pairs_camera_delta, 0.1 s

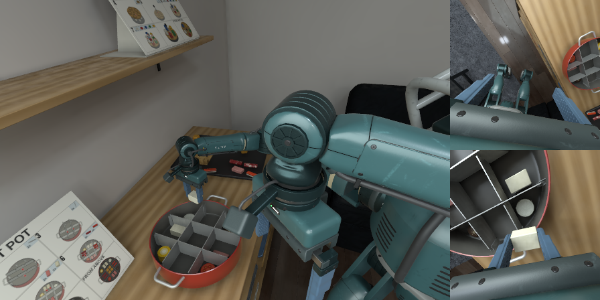R -113 169 910, 6 85 52, -81 -26 52, 45. L 87 154 358, 6 85 52, -44 -44 78, 110. Base. Camera 725, -6 -85 -52

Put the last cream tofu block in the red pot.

R: position x=-31 y=+29 z=-36 rotation rx=-0.3 ry=-3.8 rz=-2.3 grip=-1 | L: position x=+0 y=+0 z=+0 rotation rx=+0.0 ry=+0.0 rz=+0.0 | base forward=+0 left=+0 turn_left=+0.0
